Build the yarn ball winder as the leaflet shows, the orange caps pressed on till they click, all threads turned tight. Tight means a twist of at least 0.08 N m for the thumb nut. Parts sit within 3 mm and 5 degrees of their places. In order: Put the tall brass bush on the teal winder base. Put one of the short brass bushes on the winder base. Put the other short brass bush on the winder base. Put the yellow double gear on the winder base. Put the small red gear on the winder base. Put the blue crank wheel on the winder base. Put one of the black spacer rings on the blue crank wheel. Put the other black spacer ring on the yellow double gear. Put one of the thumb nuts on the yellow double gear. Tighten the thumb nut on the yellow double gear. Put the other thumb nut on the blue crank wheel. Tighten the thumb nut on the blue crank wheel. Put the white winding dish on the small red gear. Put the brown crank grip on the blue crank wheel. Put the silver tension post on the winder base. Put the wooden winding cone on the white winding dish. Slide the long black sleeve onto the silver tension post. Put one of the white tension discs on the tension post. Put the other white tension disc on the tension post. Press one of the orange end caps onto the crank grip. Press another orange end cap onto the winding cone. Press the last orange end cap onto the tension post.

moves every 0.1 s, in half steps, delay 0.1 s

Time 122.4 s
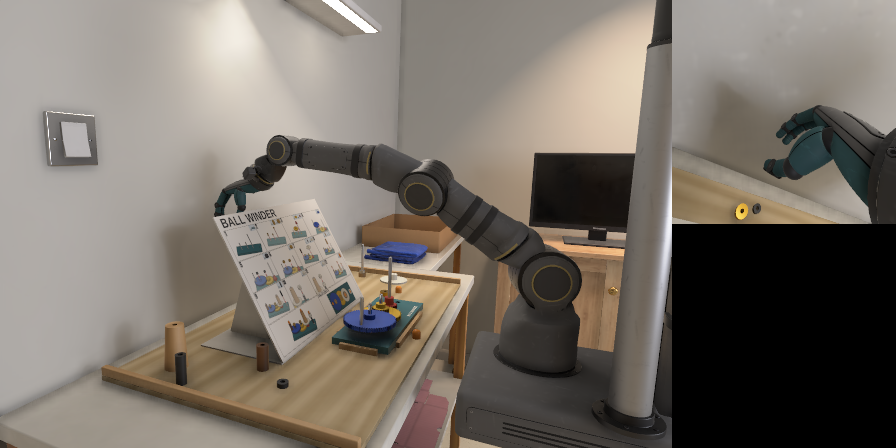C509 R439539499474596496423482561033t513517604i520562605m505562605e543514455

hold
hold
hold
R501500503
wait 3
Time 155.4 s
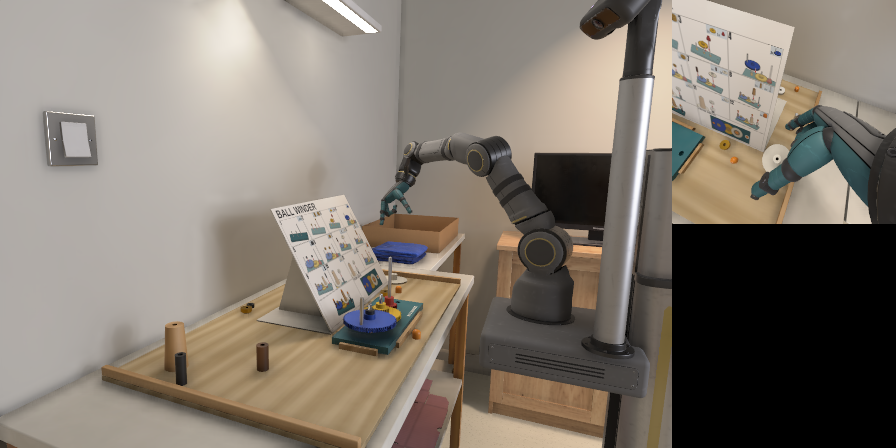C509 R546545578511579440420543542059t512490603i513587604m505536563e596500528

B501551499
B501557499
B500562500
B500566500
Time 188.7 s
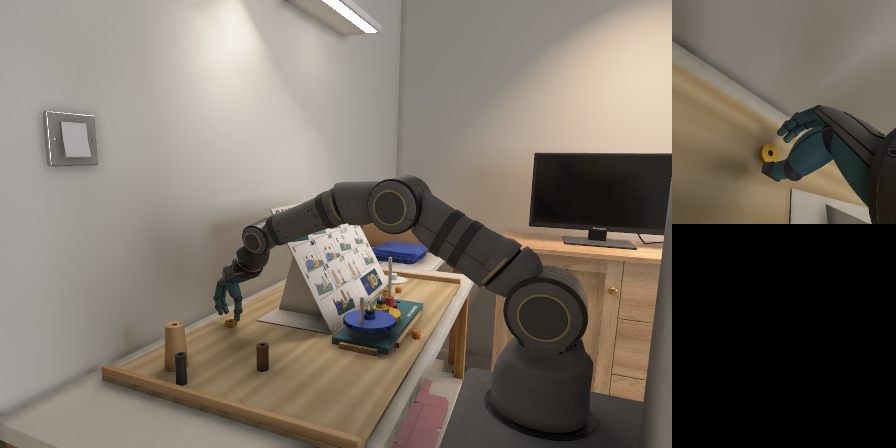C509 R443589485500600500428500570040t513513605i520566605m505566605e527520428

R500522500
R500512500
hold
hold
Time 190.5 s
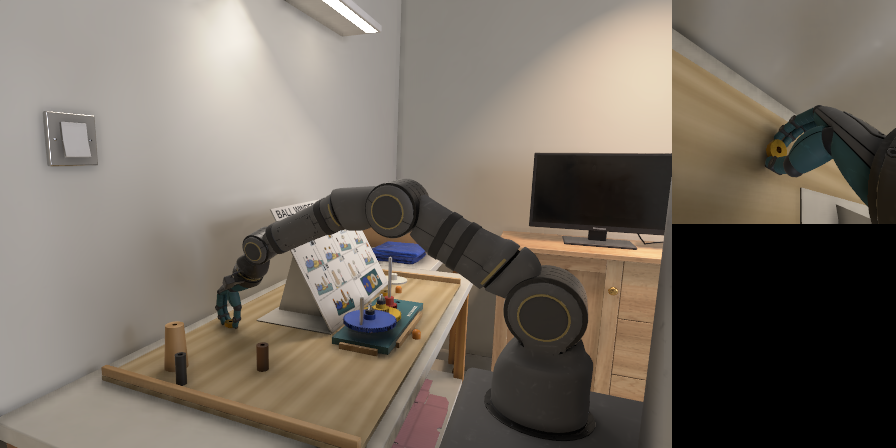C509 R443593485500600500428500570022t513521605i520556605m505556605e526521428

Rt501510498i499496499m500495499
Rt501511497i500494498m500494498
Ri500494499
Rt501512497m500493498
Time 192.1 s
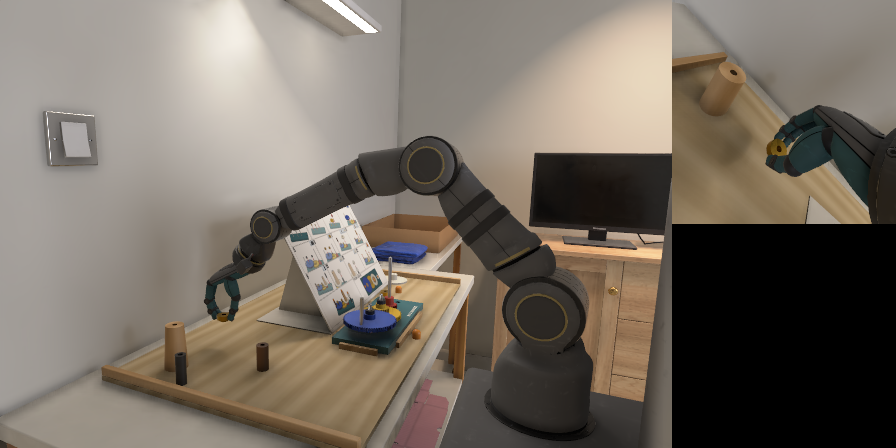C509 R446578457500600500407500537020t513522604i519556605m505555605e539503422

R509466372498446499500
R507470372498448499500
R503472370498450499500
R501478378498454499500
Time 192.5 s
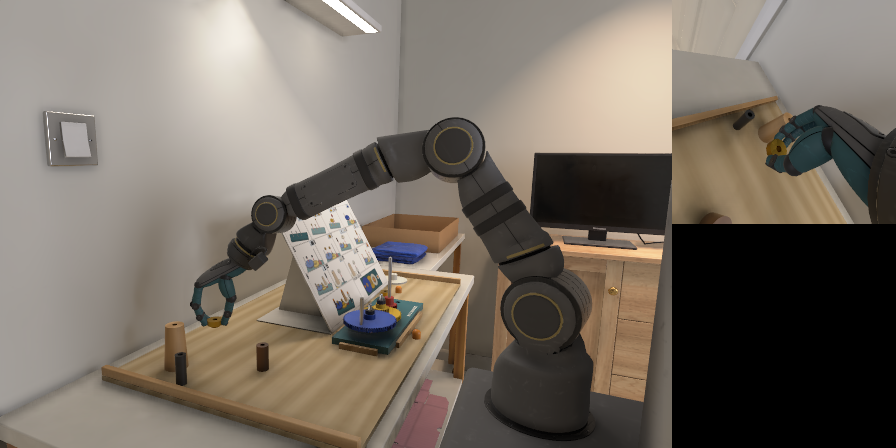C509 R448572433500600501400500504020t513523605i519556605m505555605e546498420

R499482390498458499500
R498488413498468499500
R497490440498478499500
R499494466498486499500
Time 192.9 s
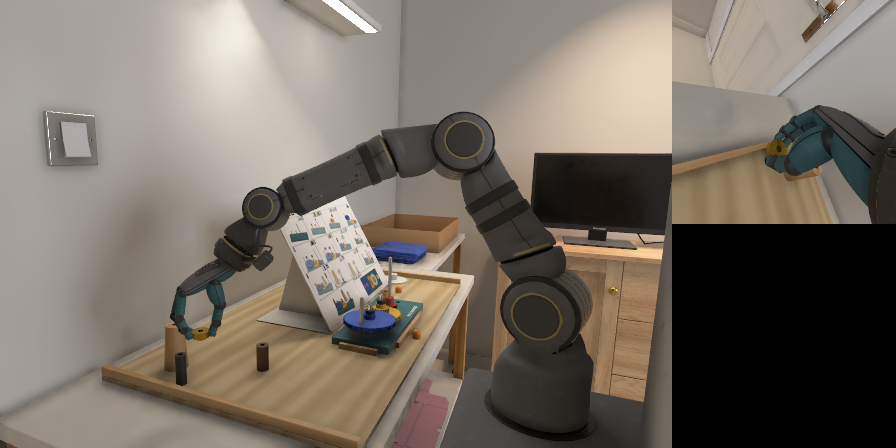C509 R448568412500600500403500477020t513523605i519556605m505555605e547497418

hold
hold
hold
hold
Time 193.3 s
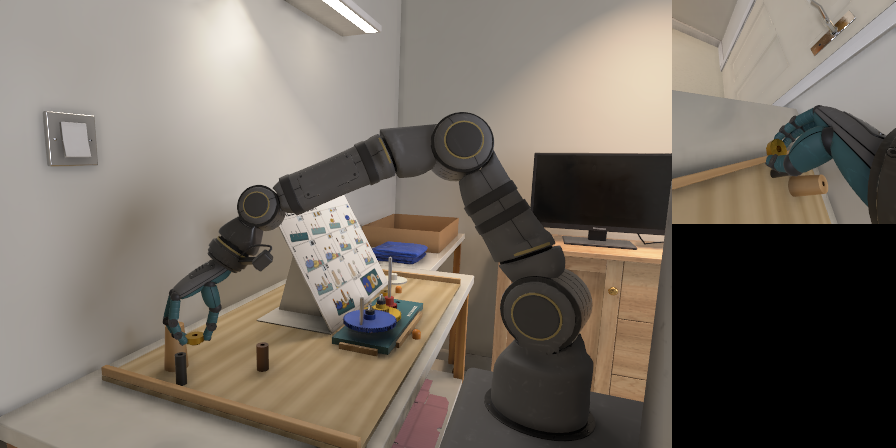C509 R448568407500600500404500471020t513523605i519556605m505555605e547497418

B499496500
B497488500
R501498503 B494478501
B492469501
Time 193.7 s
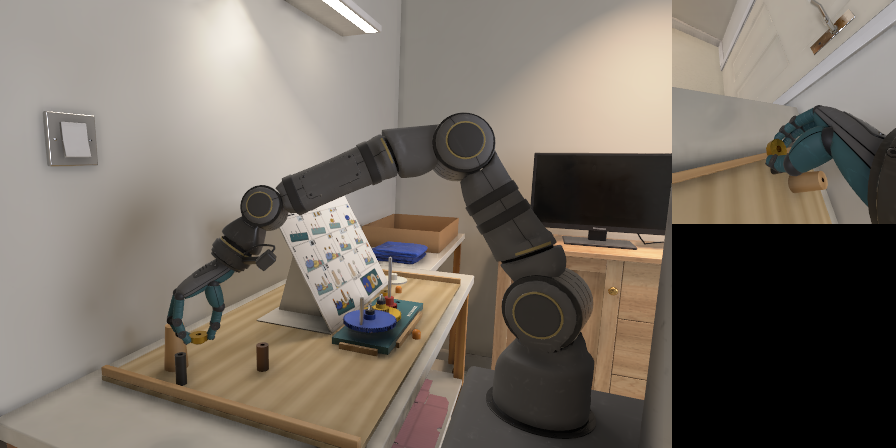C509 R450568410500600500404500471020t513523605i519556605m505555605e548497419

B490460501
B488453502
B486447502
B485441502
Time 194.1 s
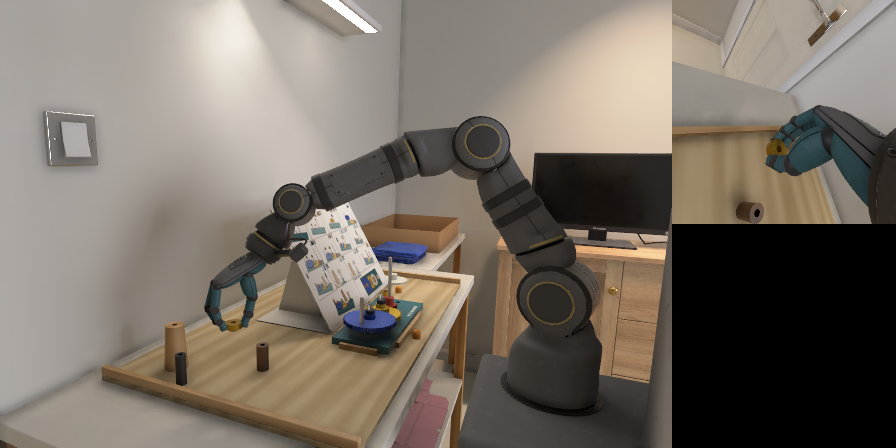C509 R461568423500600500404500471020t513523605i519556605m505555605e558497432

B484436502
B483433502
B482432502
B482431502
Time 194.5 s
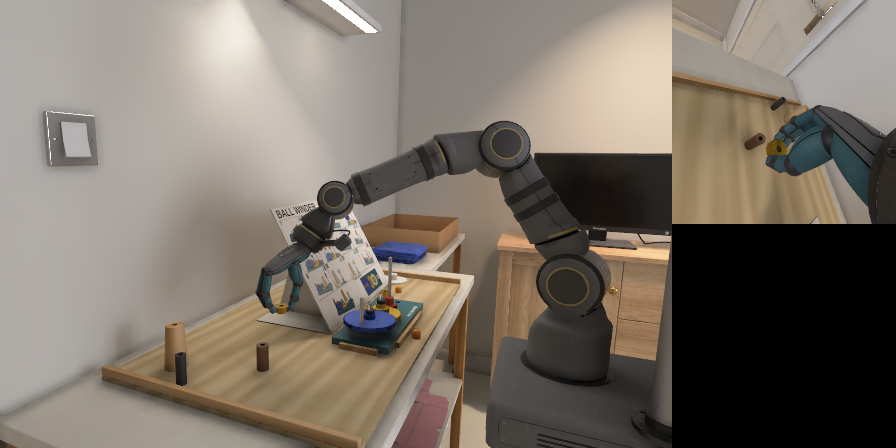C509 R479568444500600500405500470020t513523605i519556605m505555605e575497452

B483431502
B483433502
B484437502
B485441502
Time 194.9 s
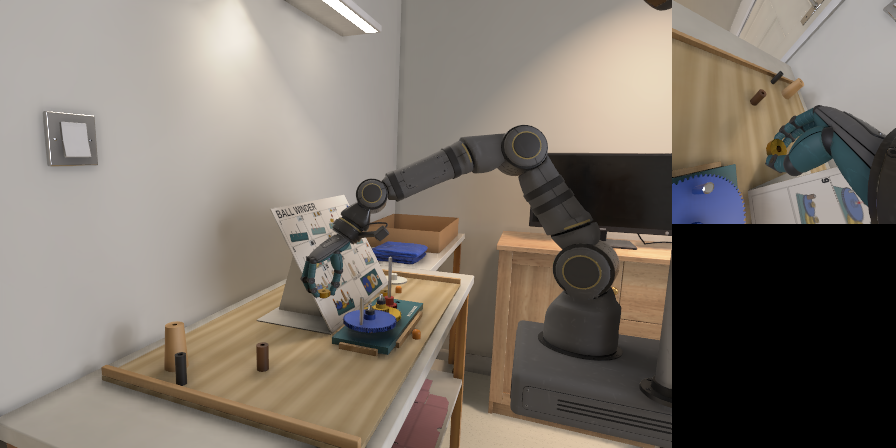C509 R497568466500600500405500470020t513523605i519556605m505555605e594497475

B487447502
B488453502
B490461501
B492469501
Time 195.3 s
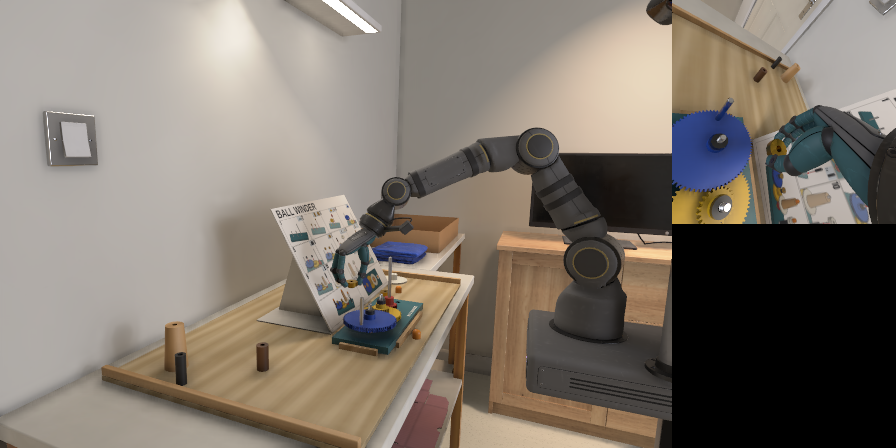C509 R511568483500600500405500469020t513523605i519556605m505555605e608497494

B495478501
B497487501
hold
hold
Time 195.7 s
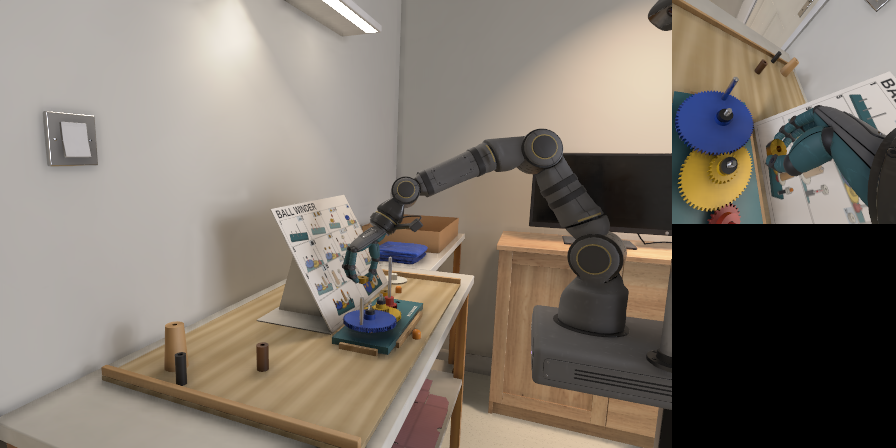C509 R516568490500600500405500469020t513523605i519556605m505555605e615497502

hold
hold
hold
R513496500500496500500
R528494497500490500500
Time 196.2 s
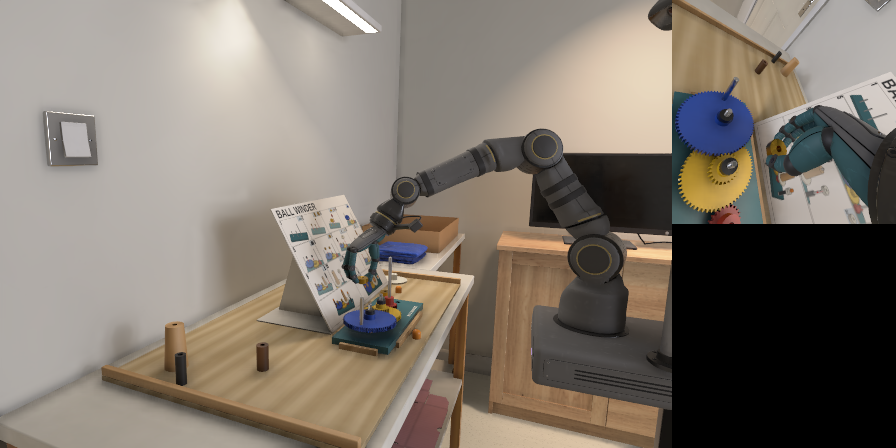C509 R516568489500600500405500469020t513523605i519556605m505555605e615497502

R555492493500482500500
R568496491500478500500
R554510495500484500500
R528522499
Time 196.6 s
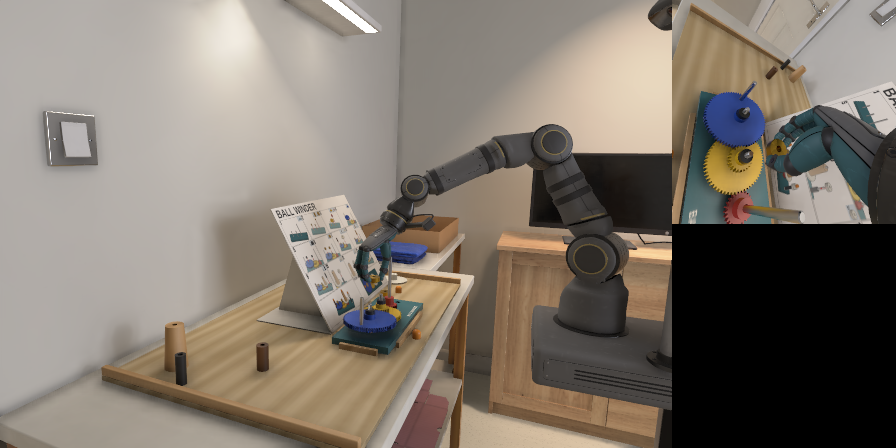C509 R524567488500600500408500460020t513523605i519556605m505555605e621494502

R506522500
hold
hold
hold
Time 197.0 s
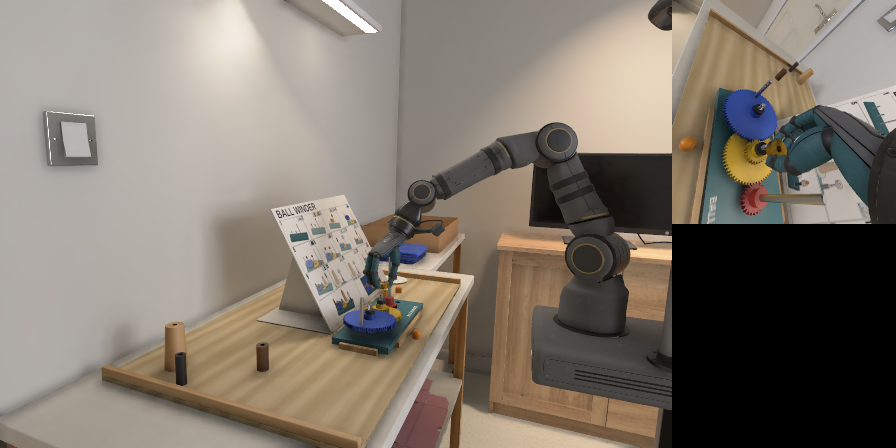C509 R528570488500600500410500457020t513523605i519556605m505555605e623494502

hold
Rt500515495i500492497
hold
hold
R497500497
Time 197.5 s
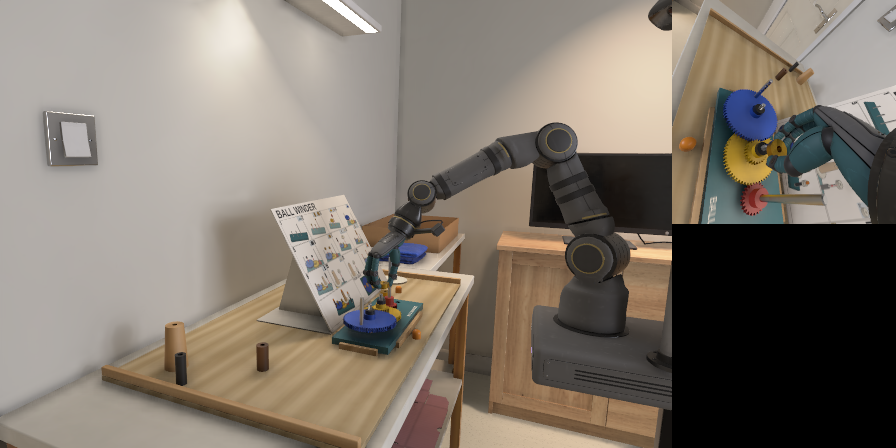C509 R528570488500600500410500457020t512522604i520555605m505555605e623494502

R494502494499500502500
R492504491499500504500
R492504491
hold
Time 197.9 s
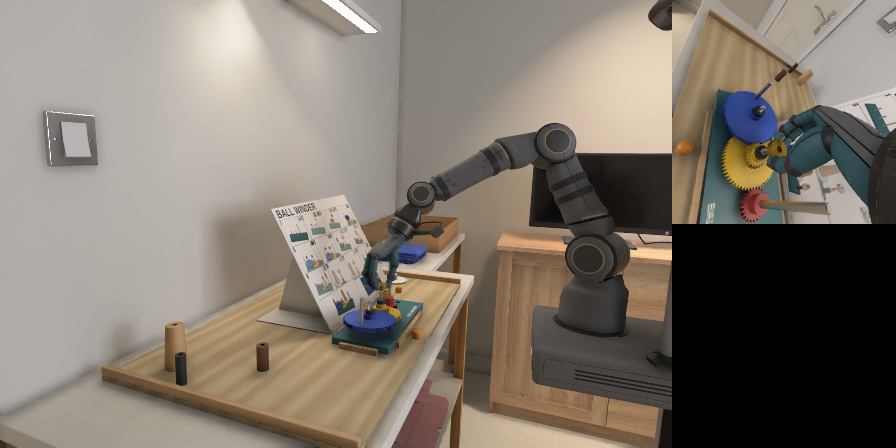C509 R527571486499600499410498457020t512522604i521555605m505555605e622494502

Rt503516496
hold
hold
hold
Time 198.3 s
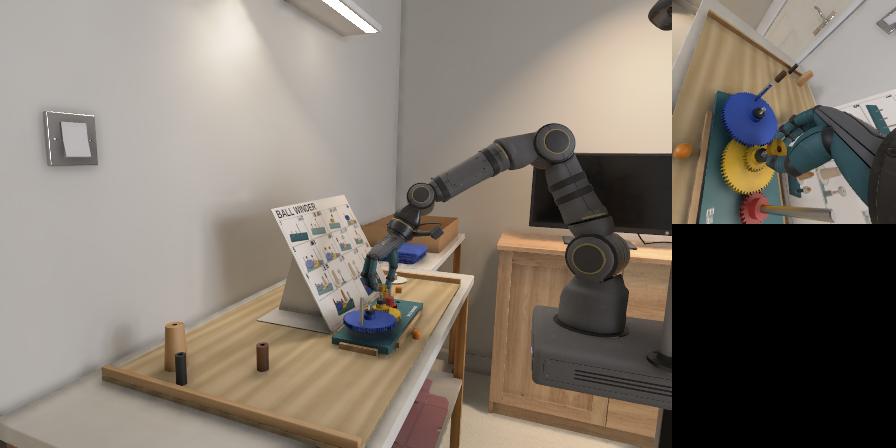C509 R526571486498600499410498457020t513522604i521555605m505555605e622494502

hold
hold
R500502500
R503506499t501510498i499495499m500494498
R503508499
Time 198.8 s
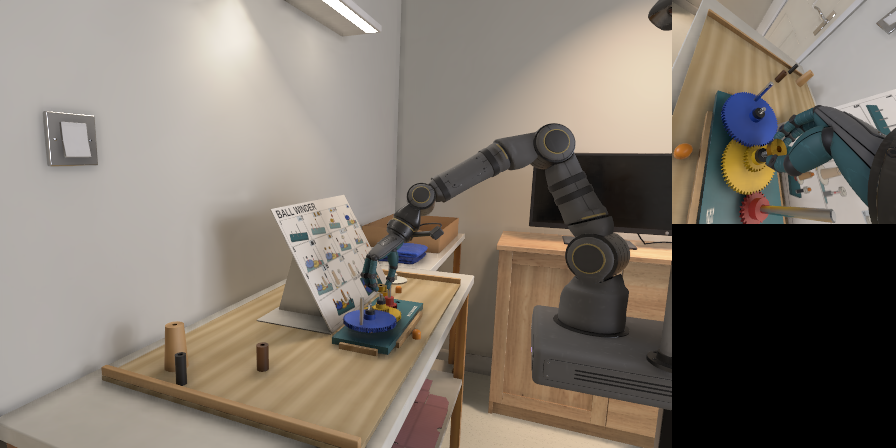C509 R526571485498600499410498457020t513522604i521555605m505555605e622494502

R502508501
R499506502t501511497
hold
R497502501
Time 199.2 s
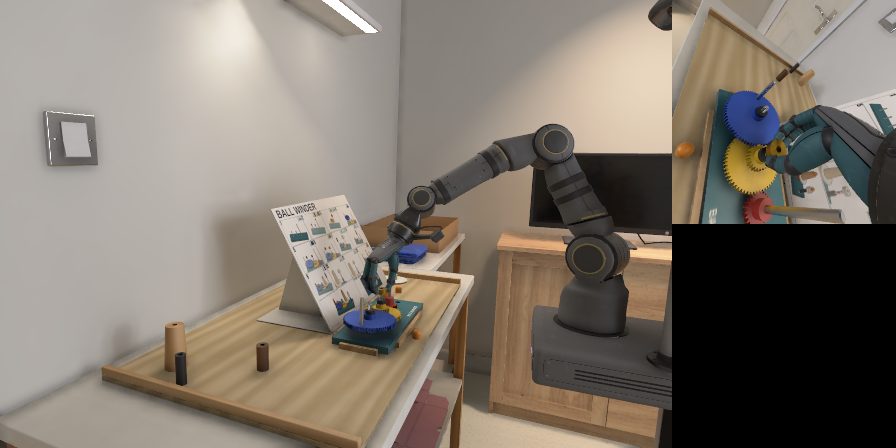C509 R526573485498600499410498457021t513522605i521555605m506555605e621494503

R497502501t501512497
R497504501t502513497
R499504502i498494498m499494497
R500506500t501515496m499493497
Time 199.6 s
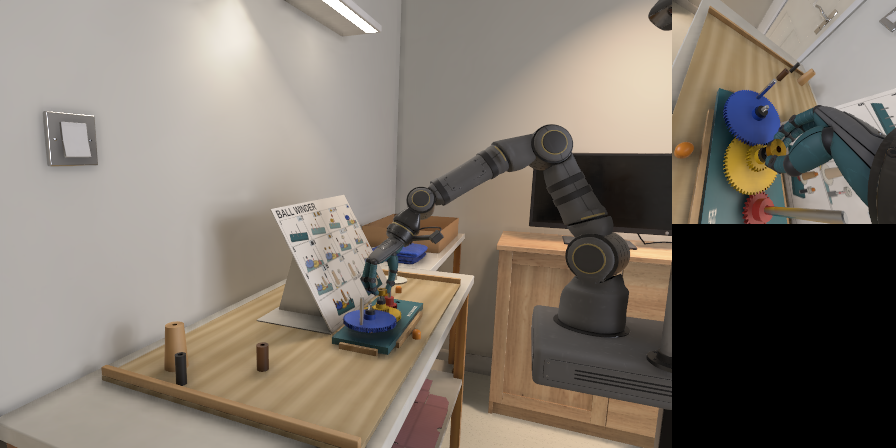C509 R526574485498600499410498457020t514522605i520555605m506555605e621495503

R500506500t501517495i498493498
Ri499493498
hold
hold
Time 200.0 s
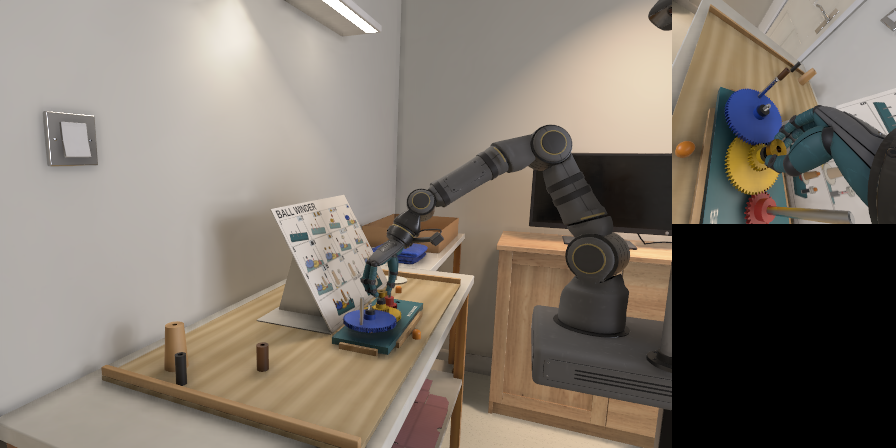C509 R526575485498600499410498457020t514522605i520555605m505554605e620495503

R500502500504500501500
R500504500506502502500
R500506500506518502500
R500504500502538501500
R500504500500560500500
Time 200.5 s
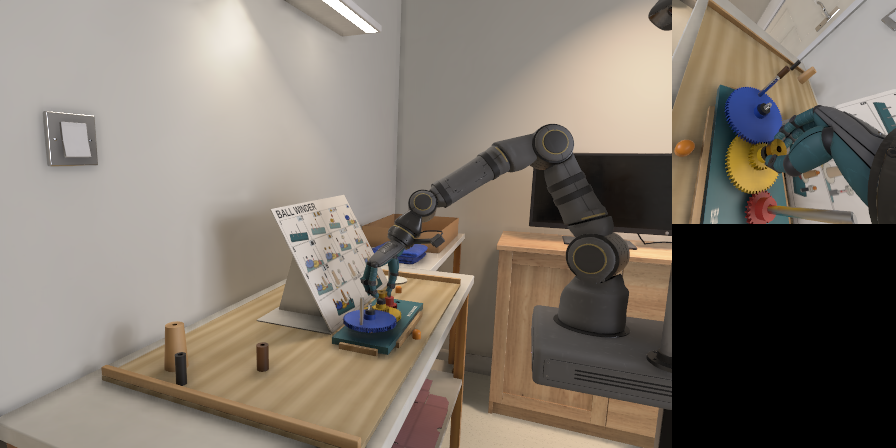C509 R527575485498600502408499460020t514522605i520555605m505554605e621494501

R500504500500574500500
R500504500500580500500
R498502499500580500500
R497502501500572500500
